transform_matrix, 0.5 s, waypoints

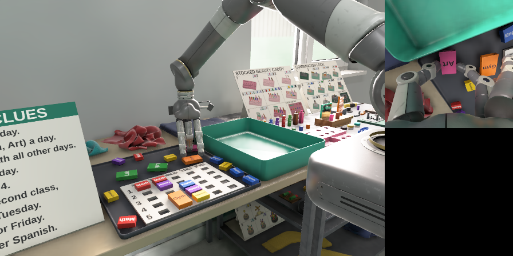R 706 42 34, -4 1 -100, -89 46 4, 35, tips 0 -31 176, 30 120 161, 0 28 178, -30 121 160. Base. Camera -83 562 387, 79 -54 -29, -57 -82 -3
matrix: -0.458 -0.888 -0.036 0.706 -0.889 0.458 0.015 0.042 0.003 0.038 -0.999 0.034; gripper: 0.035; thumb: 0.000 -0.031 0.176; index: 0.030 0.120 0.161; middle: 0.000 0.028 0.178; ring: -0.030 0.121 0.160
base: 0.000 0.000 0.000

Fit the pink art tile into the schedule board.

matrix: -0.567 -0.823 -0.040 0.688 -0.824 0.566 0.037 0.058 -0.008 0.054 -0.999 0.077; gripper: 0.020; thumb: 0.000 -0.028 0.175; index: 0.030 0.112 0.167; middle: 0.000 0.023 0.177; ring: -0.030 0.112 0.167
